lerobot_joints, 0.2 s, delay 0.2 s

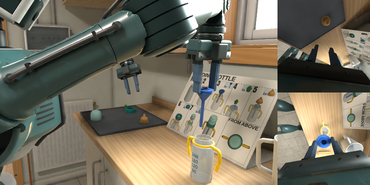R joints 117 12 -96 61 -64 100 -56, 527 -55 1147, -1 6 -100, 96 28 1, 45. L joints 68 79 -47 87 109 -100 71, 432 433 1052, 13 -42 -90, 83 -45 33, 36. Torso joints 372. Base. Camera 230 -571 1244, 22 96 -19, 97 -22 0
{"right_j1.pos": 116.7, "right_j2.pos": 12.4, "right_j3.pos": -96.4, "right_j4.pos": 60.6, "right_j5.pos": -64.0, "right_j6.pos": 100.1, "right_j7.pos": -56.3, "right_grip.pos": 41, "left_j1.pos": 68.3, "left_j2.pos": 78.6, "left_j3.pos": -47.0, "left_j4.pos": 87.4, "left_j5.pos": 108.7, "left_j6.pos": -99.8, "left_j7.pos": 71.4, "left_grip.pos": 32, "t1.pos": 371.5, "forward.pos": 0.0, "left.pos": 0.0, "turn_left.pos": 0.0}

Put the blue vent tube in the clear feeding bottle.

{"right_j1.pos": 117.2, "right_j2.pos": 9.8, "right_j3.pos": -97.7, "right_j4.pos": 58.1, "right_j5.pos": -65.7, "right_j6.pos": 101.6, "right_j7.pos": -57.7, "right_grip.pos": 37, "left_j1.pos": 68.8, "left_j2.pos": 76.9, "left_j3.pos": -49.0, "left_j4.pos": 71.4, "left_j5.pos": 90.6, "left_j6.pos": -102.9, "left_j7.pos": 49.2, "left_grip.pos": 32, "t1.pos": 371.5, "forward.pos": -0.2, "left.pos": -0.1, "turn_left.pos": 0.0}
